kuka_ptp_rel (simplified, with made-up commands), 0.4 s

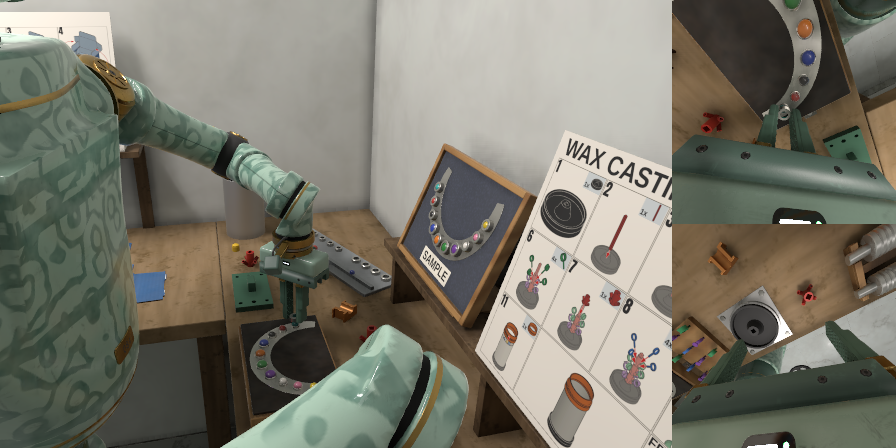R joints 61 59 -58 103 112 -116 81, 456 -342 962, 0 0 -100, -7 -100 0, 110. L joints 50 50 -67 122 96 -113 -19, 360 209 884, -1 -1 -100, -85 52 0, 17. Torso joints 366. Base. Camera 417 -594 1394, 2 92 -39, 100 -1 1

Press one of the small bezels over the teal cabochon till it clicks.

L: PTP_REL {A1 -0.92, A2 -0.14, A3 0.07, A4 -0.80, A5 -1.36, A6 0.95, A7 -1.16}
L: GRIP(0.1)
